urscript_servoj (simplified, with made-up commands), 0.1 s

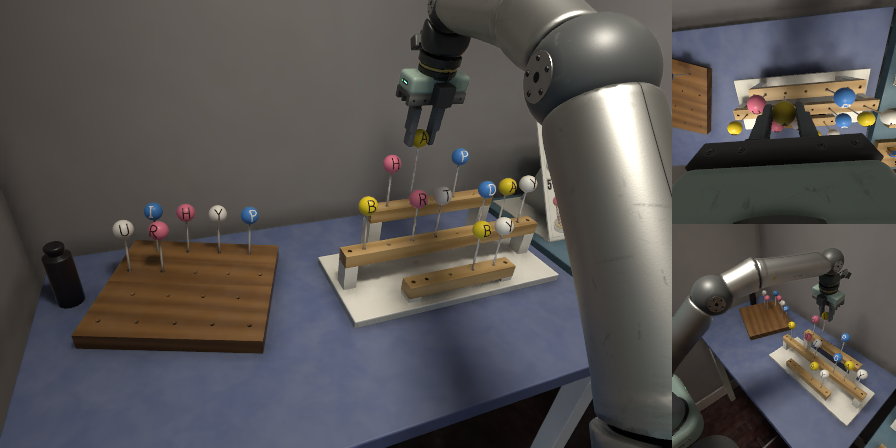R joints 15 42 -2 51 3 81 -16, 687 -175 270, 13 1 -99, -2 -100 -1, 32. Torso joints 531. Base. Camera 45 266 543, 78 -35 -52, -37 -93 6
servoj([0.2656, 0.7297, -0.0270, 0.8845, 0.0600, 1.4078, -0.2746])
rq_move(180)
set_torso([0.531])
set_base([0.000, 0.000, 0.0000])

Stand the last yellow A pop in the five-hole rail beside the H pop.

servoj([0.2627, 0.7267, -0.0307, 0.9406, 0.0562, 1.3429, -0.2723])
rq_move(184)
